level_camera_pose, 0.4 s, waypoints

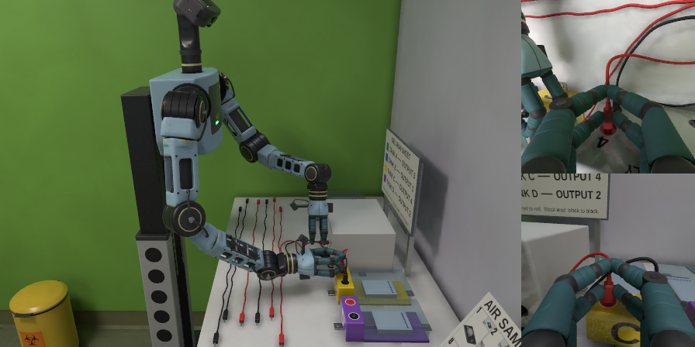R 222 664 1045, 100 1 9, 10 -5 -99, 0, tips 19 -2 130, 19 7 131, -19 11 130, -19 -11 130. L 172 664 1170, -2 96 -30, 3 30 95, 0, tips 19 4 130, 19 -6 131, -19 -11 130, -19 11 130. Base. Camera 763, -1 34 94, 100 2 0
R555666511600501509510495401000t500500500i500500500m500500500r500500500 L543666543498596470503530595000t500500500i500500500m500500500r500500500 B500500500

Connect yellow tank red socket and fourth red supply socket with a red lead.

R555669511599503510510495401000t500531476i500456458m500457462r500543463 L546666542499595470503530595001t500469476i500544458m500542464r500457464
